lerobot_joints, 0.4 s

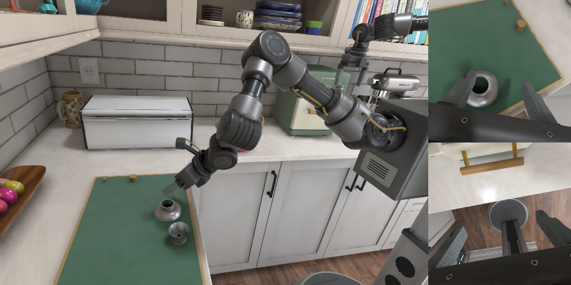R joints 158 -8 -136 87 -28 70 -162, 457 5 338, 0 0 -100, 0 -100 0, 110. L joints 151 52 76 107 65 -16 -31, 137 814 93, 42 52 -75, 78 -63 0, 71. Torso joints 706. Camera -456 883 532, 86 -26 -44, -25 -97 8
{"right_j1.pos": 158.4, "right_j2.pos": -8.3, "right_j3.pos": -135.6, "right_j4.pos": 86.8, "right_j5.pos": -27.8, "right_j6.pos": 69.8, "right_j7.pos": -162.2, "right_grip.pos": 100, "left_j1.pos": 150.6, "left_j2.pos": 52.0, "left_j3.pos": 75.7, "left_j4.pos": 107.4, "left_j5.pos": 65.0, "left_j6.pos": -15.7, "left_j7.pos": -30.8, "left_grip.pos": 65, "t1.pos": 706.3}

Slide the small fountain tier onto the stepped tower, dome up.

{"right_j1.pos": 158.4, "right_j2.pos": -8.3, "right_j3.pos": -135.6, "right_j4.pos": 86.7, "right_j5.pos": -27.8, "right_j6.pos": 69.8, "right_j7.pos": -162.2, "right_grip.pos": 100, "left_j1.pos": 150.8, "left_j2.pos": 54.5, "left_j3.pos": 74.6, "left_j4.pos": 103.6, "left_j5.pos": 62.9, "left_j6.pos": -16.6, "left_j7.pos": -25.9, "left_grip.pos": 65, "t1.pos": 706.2}
